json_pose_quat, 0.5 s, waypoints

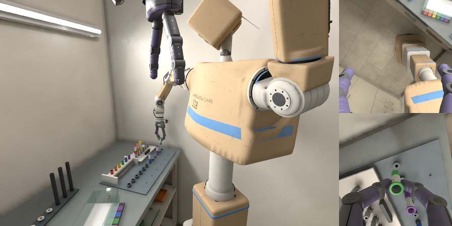R 72 -675 104, -1 1 -100, -47 88 1, 9, tips 0 -12 145, 0 14 146. L 327 243 634, 0 0 -100, 0 -100 0, 126, tips 0 75 146, 0 -74 147. Base. Camera 430 564 646, -32 -91 -25, -94 33 -1
{"right": {"position": [0.072, -0.675, 0.104], "rotation": [0.002, 0.242, -0.970, -0.004], "gripper": 0.009, "thumb": [0.000, -0.012, 0.145], "index": [0.000, 0.014, 0.146]}, "left": {"position": [0.327, 0.243, 0.634], "rotation": [0.000, -1.000, 0.000, 0.001], "gripper": 0.126, "thumb": [0.000, 0.075, 0.146], "index": [0.000, -0.074, 0.147]}, "base": [0.000, 0.000, 0.000]}

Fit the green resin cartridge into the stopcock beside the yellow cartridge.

{"right": {"position": [0.168, -0.678, 0.128], "rotation": [0.002, 0.241, -0.971, -0.004], "gripper": 0.000, "thumb": [0.000, 0.003, 0.138], "index": [0.000, -0.009, 0.135]}, "left": {"position": [0.328, 0.243, 0.634], "rotation": [-0.001, -1.000, 0.000, 0.000]}, "base": [0.000, 0.000, 0.001]}
